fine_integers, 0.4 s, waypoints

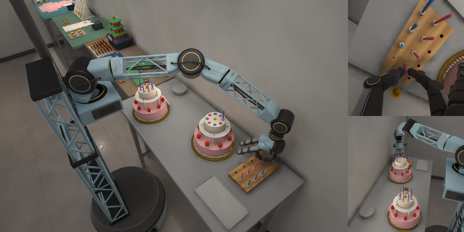R 697 -600 89, -5 7 -100, -57 82 8, 6, tips 0 -16 175, 30 124 157, 0 13 178, -30 124 157. Camera 21 -992 1075, 32 65 -69, 86 -50 -8
69717,-60043,8920,9384,-29689,-1257,581,0,-1562,17545,3034,12413,15734,0,1349,17781,-3034,12448,15720

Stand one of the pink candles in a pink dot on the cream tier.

69720,-60039,8917,9384,-29689,-1257,0,0,-1041,17379,3034,11913,16134,0,491,17441,-3034,12148,16020
